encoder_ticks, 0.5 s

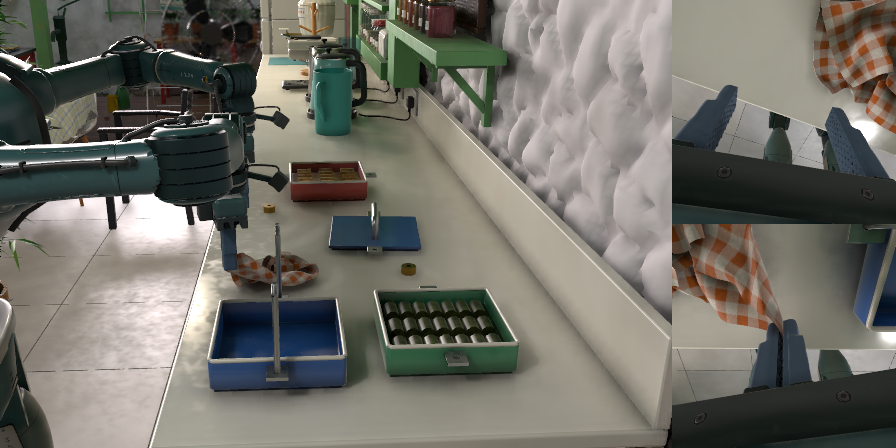R joints 94 17 -98 100 -87 83 -101, 410 -8 80, 0 0 -100, 7 -100 0, 2. L joints 100 47 -97 105 -84 88 -123, 452 202 124, 0 0 -100, 0 -100 0, 80. Torso joints 507. Base. Camera 329 -1102 534, 21 92 -34, 97 -23 0
3122,2242,938,3187,1060,2993,897,2,3185,2586,943,3241,1097,3055,647,80,507,0,0,2048

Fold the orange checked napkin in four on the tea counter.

3145,2299,952,3292,1074,3006,965,0,3179,2549,950,3281,1095,3049,681,80,507,0,0,2048
